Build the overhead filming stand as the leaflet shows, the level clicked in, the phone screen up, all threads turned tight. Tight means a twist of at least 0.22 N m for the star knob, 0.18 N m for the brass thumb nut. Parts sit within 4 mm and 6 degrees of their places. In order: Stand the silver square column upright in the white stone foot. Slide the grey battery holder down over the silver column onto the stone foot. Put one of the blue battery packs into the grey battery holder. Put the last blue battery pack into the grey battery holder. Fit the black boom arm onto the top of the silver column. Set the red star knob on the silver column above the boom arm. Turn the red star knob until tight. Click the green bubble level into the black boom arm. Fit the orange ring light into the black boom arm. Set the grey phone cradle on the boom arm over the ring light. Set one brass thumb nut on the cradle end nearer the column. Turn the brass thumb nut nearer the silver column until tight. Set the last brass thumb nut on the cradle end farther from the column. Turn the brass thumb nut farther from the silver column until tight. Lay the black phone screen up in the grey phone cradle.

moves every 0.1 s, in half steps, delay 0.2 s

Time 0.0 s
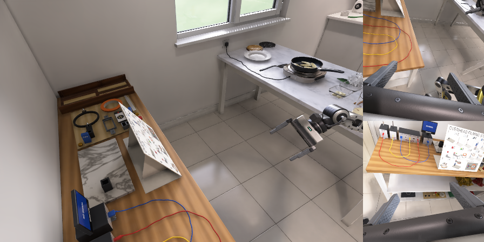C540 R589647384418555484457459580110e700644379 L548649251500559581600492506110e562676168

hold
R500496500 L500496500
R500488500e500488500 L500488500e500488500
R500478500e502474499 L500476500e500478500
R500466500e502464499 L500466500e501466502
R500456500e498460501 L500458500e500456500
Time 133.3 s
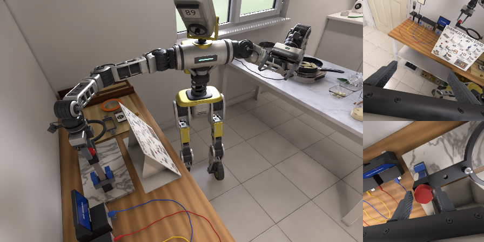C540 R401646381500600500463500593048e406599452 L592602447439559447430492571110e645629512

R500456500500500500500
R502472499
hold
R500500500
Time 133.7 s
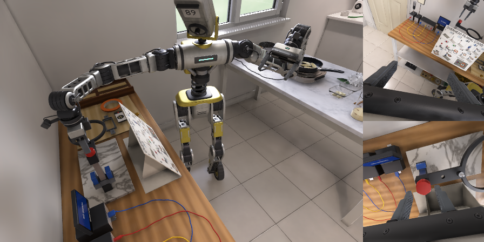C540 R401637381500600500454500589048e407596451 L592602447439559447430492571110e645629512

hold
B500500499
B500500494
B500500485
B500500473
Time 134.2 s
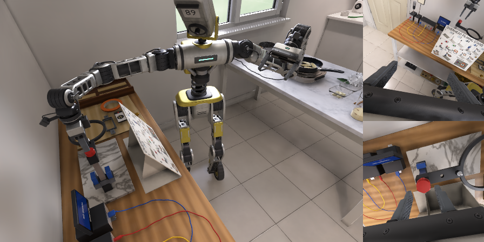C540 R401635381500600500454500589048e407595451 L592602447439559447431492572110e645629512

R496500502 B500500462
L497500499 B500500451
B500500442
R498500501 B500500435
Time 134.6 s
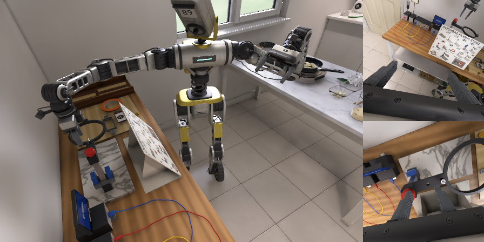C540 R389635392500600500462500592048e402595460 L585602441435559453437492578110e644629503

B500500429
R499500503 B500500424
B500500421
B500500420
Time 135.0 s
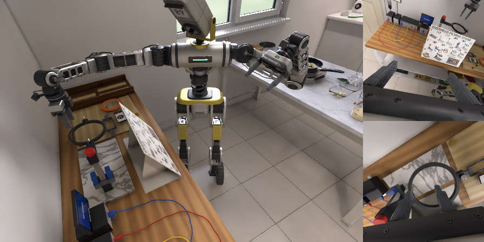C540 R367635421500600500481500598048e393595483 L569602429427559467454492588110e640629480

B500500420
L500500500 B500500422
B500500426
B500500431
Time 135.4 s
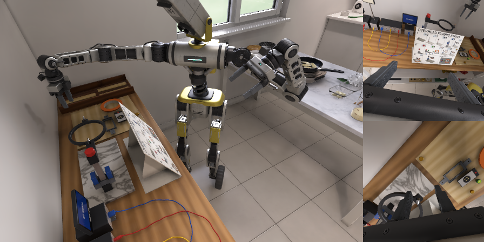C540 R349635460500600500505500600048e389595514 L546602420421559485476492597110e627629452

B500500438
B500500446
R501500498 B500500455
B500500465
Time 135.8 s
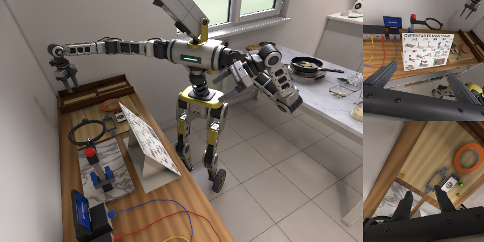C540 R341635495500600500524500597048e391595541 L527602417420559501496492600110e612629432

R499500497 B500500477
R500500496 L503500499 B500500488
hold
hold
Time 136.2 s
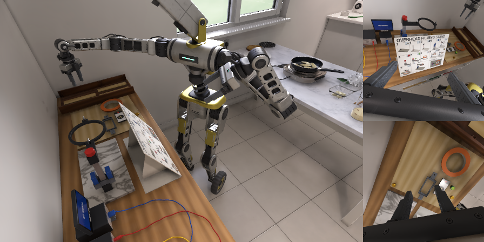C540 R339635511500600500533500594048e394595555 L517602416420559509505492600110e602629422

hold
hold
R500502500500500500496
R505516504502506505500
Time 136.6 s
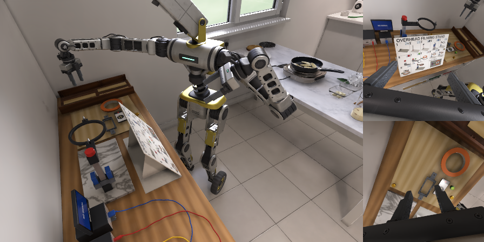C540 R339635511500600500533500594048e395595555 L517602416420559509505492600110e601629422

R510534508505512510500
R513550511505516515500
R518560513508518518500
R531572520511522521500
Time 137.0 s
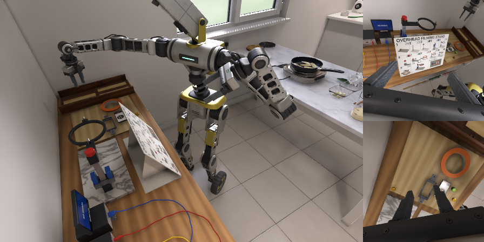C540 R341640512495600502539500592044e395597558 L517602416420559509505492600110e601629422

R544582525512522524500
R557586530514518525500
R566582529514514525500
R575574528515510523500
